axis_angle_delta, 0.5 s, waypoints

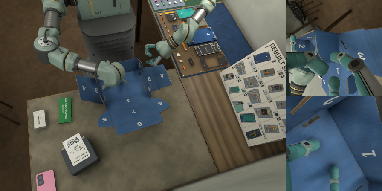R 464 -52 873, -39 0 -92, -49 85 21, 100, tips 0 -37 144, 84 48 139, -35 21 144. L 433 149 925, 2 -71 -71, -2 71 -71, 9, tips 0 0 146, 16 -9 108, -16 -9 108. Base. Camera 963 -97 1769, -38 18 -91, 28 96 7

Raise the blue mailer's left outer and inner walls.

right position: -0.2 -0.2 -0.6; rotation: -0.78 0.63 0.04 1.0; gripper: 10.2; thumb: 0.0 -0.1 0.1; index: 0.0 0.0 0.1; middle: -0.2 -0.4 0.1
left position: -3.8 7.1 -3.4; rotation: 0.26 0.37 0.89 9.7; gripper: 0.9; thumb: 0.0 -0.1 0.0; index: 0.0 0.0 0.0; middle: 0.0 0.0 0.0
base: 0.0 0.0 0.0
